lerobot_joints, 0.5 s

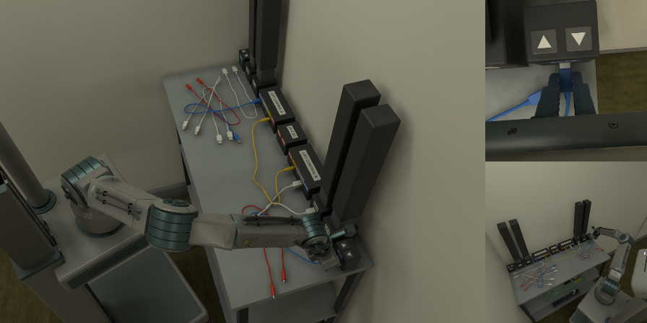R joints 80 63 51 81 -51 37 -1, 525 -502 40, 39 -13 -91, -32 -95 0, 14. Torso joints 545. Base. Camera -1 -788 1168, 37 50 -78, 81 -59 0
{"j1.pos": 80.4, "j2.pos": 62.6, "j3.pos": 51.1, "j4.pos": 80.9, "j5.pos": -51.4, "j6.pos": 36.9, "j7.pos": -1.2, "grip.pos": 12, "t1.pos": 545.1, "forward.pos": 0.0, "left.pos": 0.0, "turn_left.pos": 0.0}

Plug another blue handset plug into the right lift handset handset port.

{"j1.pos": 77.9, "j2.pos": 64.6, "j3.pos": 51.1, "j4.pos": 76.3, "j5.pos": -50.8, "j6.pos": 38.9, "j7.pos": -2.4, "grip.pos": 0, "t1.pos": 545.0, "forward.pos": -0.4, "left.pos": 0.0, "turn_left.pos": -0.1}
